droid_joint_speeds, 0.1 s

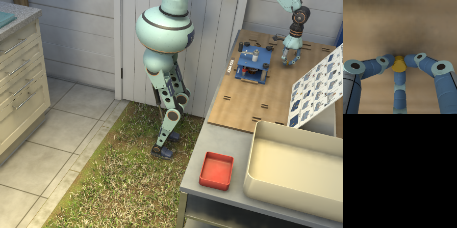R joints 10 57 64 1 54 -71, 624 -116 877, -1 0 -100, 50 87 0, 15, tips 0 -17 146, 14 8 146, -12 7 146. Torso joints 310. Base. Camera 465 -1941 1755, -18 79 -59, 96 28 8

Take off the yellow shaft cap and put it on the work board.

[0.01, 0.00, 0.03, 0.00, -0.02, -0.01, 1.00, 0.000, -0.020, 0.010, 0.021, 0.019, 0.010, -0.020, 0.020, 0.010, 0.000, 0.000, 0.000, 0.00]
